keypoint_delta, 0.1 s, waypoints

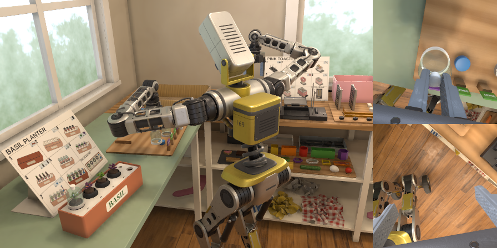R 336 466 1723, 0 100 0, 81 0 58, 110. L -187 630 1469, 1 100 0, 22 0 98, 16. Base. Camera 1583, -2 39 92, 100 6 0

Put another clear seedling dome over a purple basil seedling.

R500501501 L491441470495499484502499515 B499500500
